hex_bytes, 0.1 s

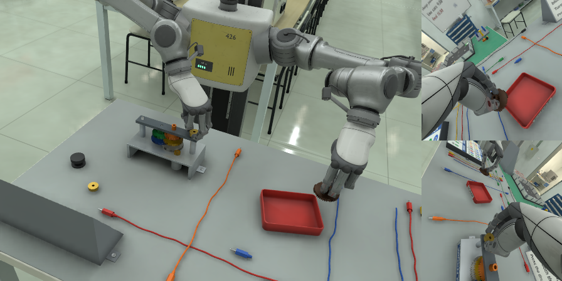R 15 524 714, 0 100 1, 59 1 -81, 16, tips 16 34 134, 26 67 135, 7 66 135, -11 45 61. L 321 520 547, 0 100 0, 36 0 93, 9, tips 16 -36 134, 26 -63 136, 7 -61 136, -11 -46 63. Camera 648, 7 61 79, 99 -11 0

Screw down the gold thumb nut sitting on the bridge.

7F480180280F7E9A99FE68008008008008008008008008008008127FE800800800800800800FFF800800800800800800800800800800800800
